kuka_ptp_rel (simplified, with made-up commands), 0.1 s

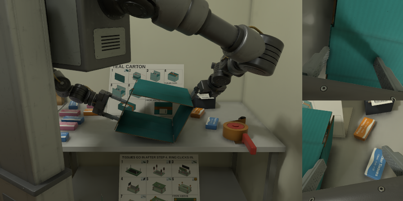R joints 56 40 -77 82 -27 -7 -115, 659 -189 168, 52 55 -65, 73 -68 1, 107. L joints 49 47 -116 101 27 0 -40, 442 137 102, 47 -80 -39, 19 -34 92, 84. Torso joints 873. Base. Camera -476 -637 517, 80 52 -30, 55 -84 -1

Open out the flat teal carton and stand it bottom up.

R: PTP_REL {A1 -1.96, A2 -0.29, A3 -0.06, A4 -2.12, A5 1.68, A6 2.63, A7 -0.72}
R: GRIP(110.0)
L: PTP_REL {A1 -1.75, A2 -0.86, A3 0.91, A4 -1.92, A5 2.70, A6 2.80, A7 -0.36}
L: GRIP(79.9)
